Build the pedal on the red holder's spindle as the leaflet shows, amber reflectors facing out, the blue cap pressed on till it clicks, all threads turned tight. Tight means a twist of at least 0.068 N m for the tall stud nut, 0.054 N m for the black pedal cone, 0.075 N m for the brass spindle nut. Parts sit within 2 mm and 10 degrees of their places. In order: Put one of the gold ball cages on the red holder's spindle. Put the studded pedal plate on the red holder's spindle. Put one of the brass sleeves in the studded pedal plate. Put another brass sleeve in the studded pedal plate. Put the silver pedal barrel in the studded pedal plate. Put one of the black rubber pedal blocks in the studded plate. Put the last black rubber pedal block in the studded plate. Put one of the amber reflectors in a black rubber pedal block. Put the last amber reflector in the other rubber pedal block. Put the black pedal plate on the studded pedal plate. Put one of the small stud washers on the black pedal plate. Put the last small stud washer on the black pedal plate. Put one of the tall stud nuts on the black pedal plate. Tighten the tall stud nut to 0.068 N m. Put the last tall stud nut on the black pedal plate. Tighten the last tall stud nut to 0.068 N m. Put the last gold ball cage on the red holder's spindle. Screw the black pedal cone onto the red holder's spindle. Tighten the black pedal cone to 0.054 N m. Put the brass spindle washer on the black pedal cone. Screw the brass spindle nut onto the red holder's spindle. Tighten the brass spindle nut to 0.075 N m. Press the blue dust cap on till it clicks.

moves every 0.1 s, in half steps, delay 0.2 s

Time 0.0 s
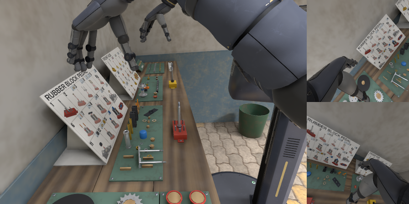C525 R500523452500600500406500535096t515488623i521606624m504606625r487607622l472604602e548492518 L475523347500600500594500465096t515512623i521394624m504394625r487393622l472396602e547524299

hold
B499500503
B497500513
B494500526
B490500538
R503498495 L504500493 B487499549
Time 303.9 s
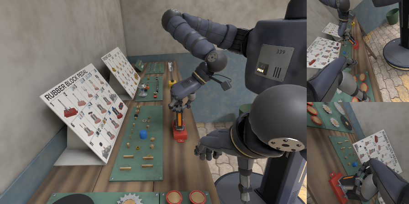C525 R519585406485595528404493471002t517534606i519557608m507545563r491543556l478542551e520508467 L534579322499600500521500402096t515512623i521394624m504394625r487393622l472396602e605566293

R506496509482504487500t500501499i499502500m500499505r499499502l500500502
R507496511482504487500m500498507r500498506l500499504
R504498519489502491500m500499507e502500542
R501500524r500499504
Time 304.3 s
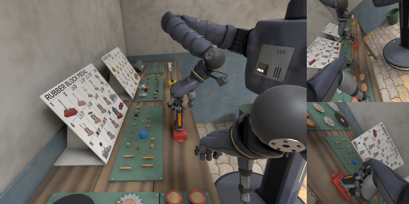C525 R520584407494598518402498479007t517531607i518561607m507544565r490542557l478542552e519510475 L534579323499600500521500402096t515512623i521394624m504394625r487393622l472396602e605566293

R483500515i500499500l500500501
R464498497m500500501r500500502l500500501
R476500482m500500502r500500502l500500502
R500500474r500500502
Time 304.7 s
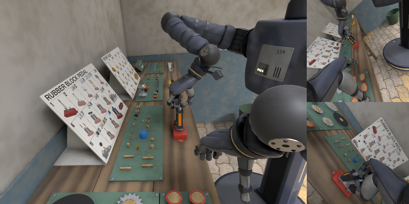C525 R519584410497599515402500479006t517532606i518562608m507544570r490541562l478541555e519509480 L534579323499600500521500402096t515512623i521394624m504394625r487393622l472396602e605566293

R510500466t501500500m499500502r500500502
R508498460l501498502
R524498470t507501500
R535498489t508502498m500500501l501500501e503490476 L500502493
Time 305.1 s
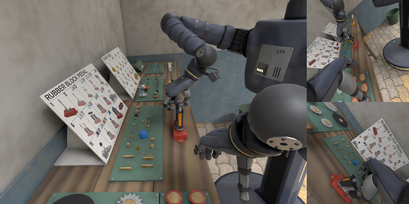C525 R517584406497599516402501479006t510531607i518562608m506543573r490541565l478541557e519510475 L534579323499600499520500402096t515512623i521394624m504394625r487393622l472396602e605566293

R522502514t503501499l500500501
R498500534t501500500l500500501
R493500541t499500500m500500501
R496502537
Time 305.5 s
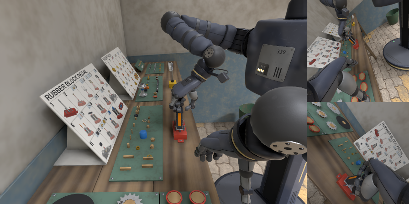C525 R522584405497599516402500479005t519532606i518562608m506543573r490541565l479539559e519509475 L534579322499600500521500402096t515512623i521394624m504394625r487393622l472396602e605565293

R480500516t499500500
R464498497
R478500482r500500501
R501502472
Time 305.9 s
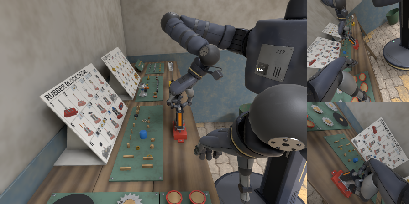C525 R518584410497599515402500479005t518532606i518562608m506543574r490541565l478539559e519510481 L534579322499600500521500402096t515512623i521394624m504394625r487393622l472396602e605565293

R508500465e499496460
R507498462e500494462
R520498472t506501499e501496468
R534500495t504502499e502496482
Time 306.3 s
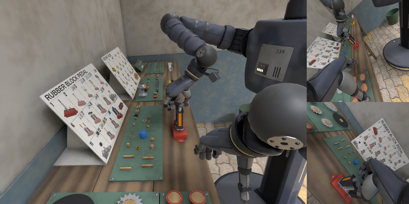C525 R517584406497599516402501479007t512531607i518562608m506543574r490541566l478539559e519510476 L534579323499600500520500402096t515512623i521394624m504394625r487393622l472396602e605565293

R521500520t501501500e502494508 L499500502
R499500535e502500527
R494500536t499500500
R497504536
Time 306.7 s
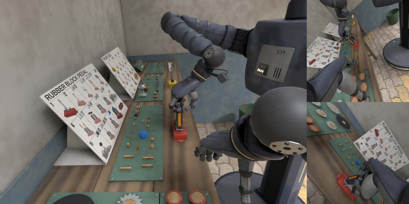C525 R521584405497599515402500479005t519532607i518563608m506543574r490541566l478539559e519509475 L534579322499600500521500402096t515512623i521394624m504394625r487393622l472396602e605565293

R480500516i500497499
R464498497i500499500
R478500482
R503500473
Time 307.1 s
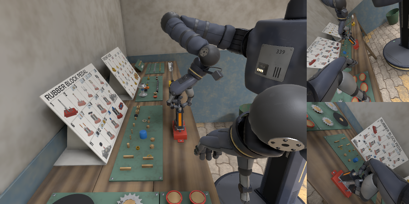C525 R518584410497599515402500479005t518532606i518562608m506543574r490541566l478539559e519510481 L534579323499600500521500402096t515512623i521394624m504394625r487393622l472396602e605566293

R507500467
R507500462
R522498472t506502499e501490468
R534500495t504503498
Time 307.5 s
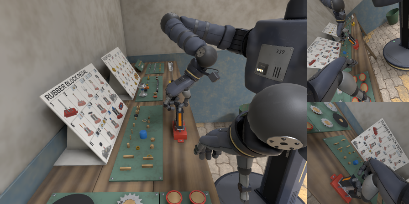C525 R517584406497599516402501479007t513531607i518562608m506543574r490541566l478539559e519510477 L534579323499600500520500402096t515512623i521394624m504394625r487393622l472396602e605566293

R521500520t501501500
R499500535t499500500
R493500538
R497502536i500498499
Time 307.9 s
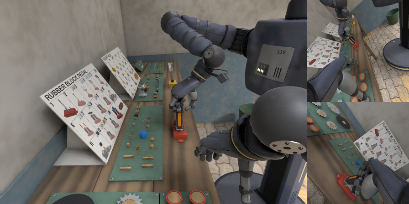C525 R521584405497599515402500479005t519533606i518562608m506543574r490541566l478539559e519509475 L534579322499600500521500402096t515512623i521394624m504394625r487393622l472396602e605566293

R480500516
R464500497
R478500482
R503500473
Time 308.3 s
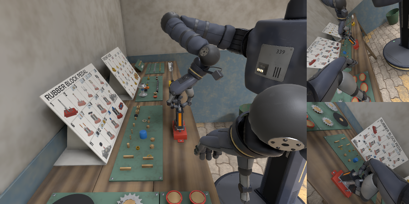C525 R519584410497599515402500479005t517532606i518562608m506543574r490541566l478539559e519510480 L534579323499600500521500402096t515512623i521394624m504394625r487393622l472396602e605566293

R508500465
R507498462t503501500e500496458
R520498475t506502499e501492468
R533500500e502494485
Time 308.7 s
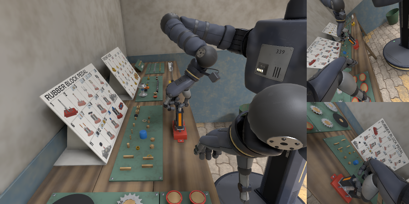C525 R517584405497599515402501479008t514530608i518562608m506543574r490541566l478539559e519510474 L534579323499600500520500402096t515512623i521394624m504394625r487393622l472396602e605566293

R522502521t501501499e502498508
R499500532t499500500e501498529
R492500535
R493500541
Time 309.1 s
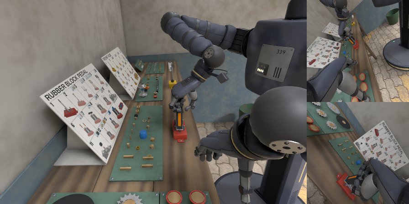C525 R522584405497599515402500479005t519533606i518562608m506543574r490541566l478539559e519509475 L534579322499600500521500402096t515512623i521394624m504394625r487393622l472396602e605565293

R476500539 L499498506
R457500532502506501500 L498494515
R472500515
R500500481
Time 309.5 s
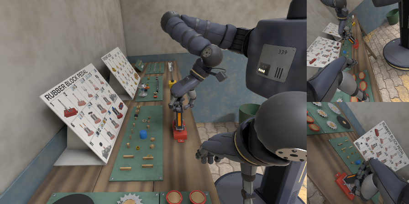C525 R520584406496599516403500477005t518532607i519562607m506543574r490541566l478539559e519509478 L534580320499600501521501402096t515512623i521394624m504394625r487393622l472396602e606565293

R509500456 L505504489
R508500453 L506504487
R520498475e501494468 L502500497
R535500505e502492485
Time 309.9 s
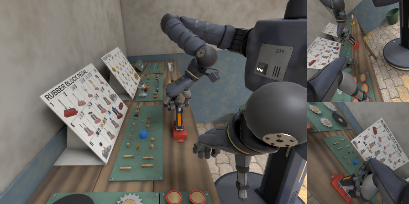C525 R517585406497599516402500480007t515531608i518562608m506543574r490541566l478539559e519510476 L534579323499600500520500402096t515512623i521394624m504394625r487393622l472396602e605565293

R520500524e501494513
R497500531 L501498503
R493500533 L499500502
R493502541
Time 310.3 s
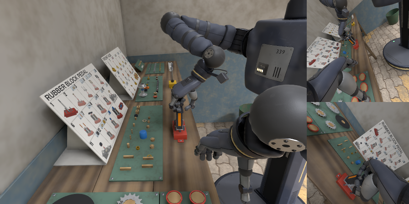C525 R522584405497599515402500480006t517532607i518562608m506543574r490541566l478539559e519509473 L534579322499600500520500402096t515512623i521394624m504394625r487393622l472396602e605565293

R477502537
R464498513 L500494512
R479498485
R503500469 L501504491
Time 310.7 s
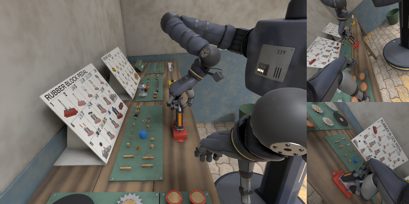C525 R519585410497599516402500480006t517532607i518562608m506543574r490541566l478539559e519510480 L534579322499600500521500402096t515512623i521394624m504394625r487393622l472396602e605566293

R517500477
R516500493
R510500499t503501499 L502498501
hold
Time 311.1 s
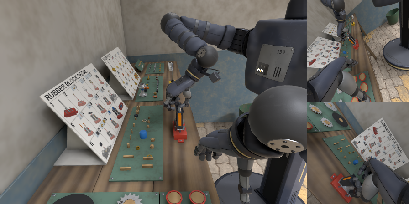C525 R518584407497599516402500480007t515531607i518562608m506543574r490541566l478539559e519510477 L534579322499600500520500402096t515512623i521394624m504394625r487393622l472396602e605566293

R500500500 L500500500
Re502492501 L499500502
hold
hold
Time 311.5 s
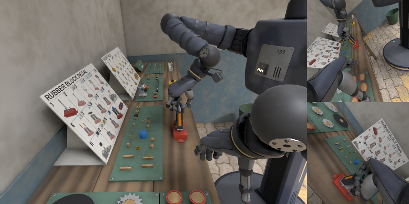C525 R519584407497599516402500480006t518532606i518562608m506543574r490541566l478539559e519510476 L534579322499600500521500402096t515512623i521394624m504394625r487393622l472396602e605565293

R507500500
R514500504
R511500516
R503500525
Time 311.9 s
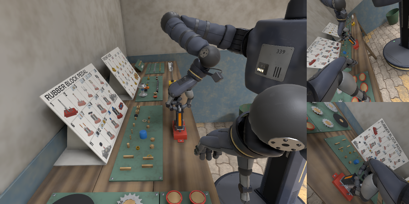C525 R520584407497599516402500480006t518532606i518562608m506543574r490541566l478539559e519509476 L534579322499600500521500402096t515512623i521394624m504394625r487393622l472396602e605565293

R480500516
R463500498
R478500482
R503500473
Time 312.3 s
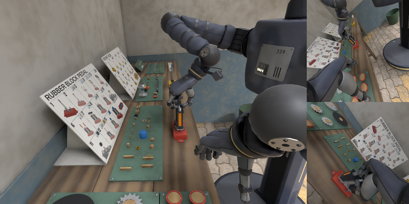C525 R519584410497599516402500480006t518532606i518562608m506543574r490541566l478539559e519510480 L534579323499600500521500402096t515512623i521394624m504394625r487393622l472396602e605565293

R508498465
R507498459t503501500e499494464
R521498471t507502499e501492468
R534500495t504503499e501496484
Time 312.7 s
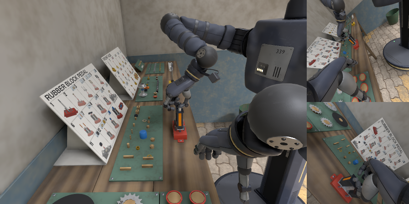C525 R517585406497599516402500480007t513530607i518562608m506543574r490541566l478539559e519510474 L534579323499600499520500402096t515512623i521394624m504394625r487393622l472396602e605566293

R522500518t501501500e501496510
R499500535t499500500e500496533
R493500538
R497502536501500498500
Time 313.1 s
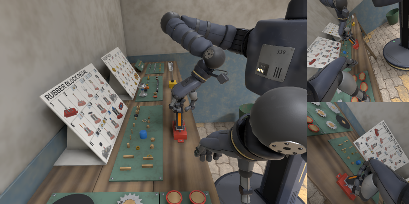C525 R522585404497599516402500480005t519533606i518562608m506543574r490541566l478539559e519509473 L534579322499600500521500402096t515512623i521394624m504394625r487393622l472396602e605566293

R480500516
R464500497
R478500482
R501500472
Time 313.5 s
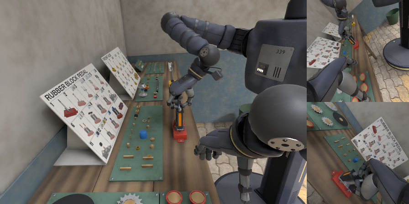C525 R519584410497599515402500480005t518533606i518562608m506543574r490541566l478539559e519510480 L534579323499600500521500402096t515512623i521394624m504394625r487393622l472396602e605566293

R508500465
R507498462
R522498472t507501499e502492466
R535500493t506502498 L500504493
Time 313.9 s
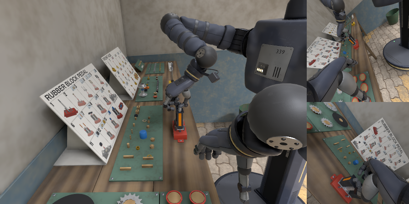C525 R517585407497599516402501480006t511532607i518562608m506543574r490541566l478539559e519510476 L534579323499600500520500402096t515512623i521394624m504394625r487393622l472396602e605566293

R523502517t502501499
R498500534t499500500 L501496506
R492498540t499500500
R493500541
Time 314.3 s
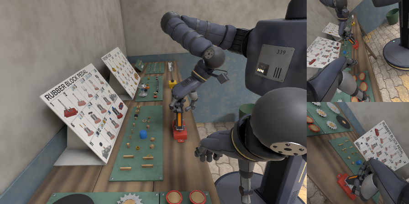C525 R522585405497599515402500479005t519532606i518562608m506543574r490541566l478539559e519510475 L534579322499600500521500402096t515512623i521394624m504394625r487393622l472396602e605566293

R478502536 L499498506
R464500508
R478500482
R502500466e499494468 L500504493
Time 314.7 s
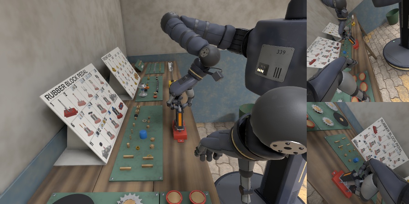C525 R519585410497599515402500480005t518532606i518562608m506543574r490541566l478539559e519510480 L534579323499600500521500402096t515512623i521394624m504394625r487393622l472396602e605566293

R507500462 L501502494
R507498462t503500500
R521498473t506501499 L501500498
R534500495t503502499
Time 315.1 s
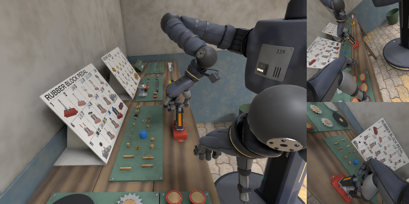C525 R517585406497599516402501480007t513531607i518562608m506543574r490541566l478539559e519510476 L534579323499600500520500402096t515512623i521394624m504394625r487393622l472396602e605565293

R522500518t500501500
R498498534
R493500538t499500500
R493502541
